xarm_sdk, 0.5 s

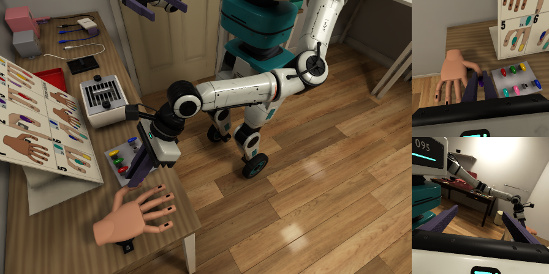R 394 -64 308, -20 97 -13, 97 21 9, 128. L 730 288 91, 59 -9 -80, -16 -99 0, 15. Base. Camera 755 608 598, -40 -49 -77, -80 60 3
right.set_servo_cartesian([393.9, -63.8, 308.1, 144.5, -81.1, 137.6])
right.set_gripper_position(850)
left.set_servo_cartesian([730.1, 287.8, 91.3, -180.0, -36.5, -9.0])
left.set_gripper_position(101)
base.move(0.0, 0.0, 0.0)

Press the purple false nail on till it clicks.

right.set_servo_cartesian([393.3, -63.9, 308.3, 144.3, -81.1, 137.8])
left.set_servo_cartesian([696.9, 294.2, 107.4, -180.0, -36.4, -9.0])
left.set_gripper_position(3)
base.move(-0.1, -0.1, 0.0)
